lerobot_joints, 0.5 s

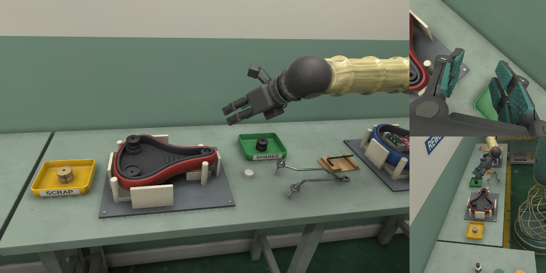R joints 82 32 95 127 40 80 75, 682 82 152, 67 29 -68, 38 -93 -1, 52. Torso joints 595. Camera 87 383 511, 78 -27 -56, -30 -95 5
{"j1.pos": 81.8, "j2.pos": 31.7, "j3.pos": 95.2, "j4.pos": 126.7, "j5.pos": 40.0, "j6.pos": 80.1, "j7.pos": 74.8, "grip.pos": 47, "t1.pos": 595.1}

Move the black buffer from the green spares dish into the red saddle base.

{"j1.pos": 78.0, "j2.pos": 43.2, "j3.pos": 93.4, "j4.pos": 131.6, "j5.pos": 35.5, "j6.pos": 76.8, "j7.pos": 75.1, "grip.pos": 47, "t1.pos": 594.5}
